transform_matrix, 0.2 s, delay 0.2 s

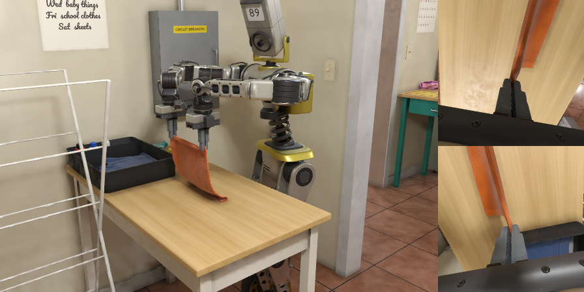R 479 24 224, -1 1 -100, 97 26 0, 4. L 425 223 225, 0 -1 -100, -97 -26 0, 3. Base. Camera 901 1529 631, -36 -89 -28, -92 38 -1
right matrix: -0.257 0.966 -0.008 0.479 0.966 0.257 0.012 0.024 0.013 -0.005 -1.000 0.224; gripper: 0.004
left matrix: 0.259 -0.966 0.000 0.425 -0.966 -0.259 -0.009 0.223 0.009 0.003 -1.000 0.225; gripper: 0.003
base: 0.000 0.000 0.000

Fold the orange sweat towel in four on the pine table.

right matrix: -0.251 0.968 -0.001 0.511 0.968 0.251 0.001 0.028 0.001 -0.001 -1.000 0.195; gripper: 0.000
left matrix: 0.263 -0.965 -0.002 0.456 -0.965 -0.263 0.004 0.234 -0.004 0.001 -1.000 0.196; gripper: 0.000
